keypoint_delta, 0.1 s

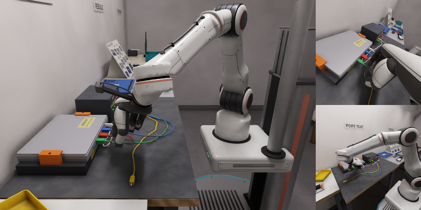R -135 360 636, -30 95 -2, -20 -5 98, 8, tips 24 46 155, 25 88 156, 9 62 105, -14 57 94, -30 56 84. Base. Camera 417, 0 35 94, 100 0 0

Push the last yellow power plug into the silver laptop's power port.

R511495495517502476500502480t500499499i500500500m500500500r500500500l501500501 B500500500
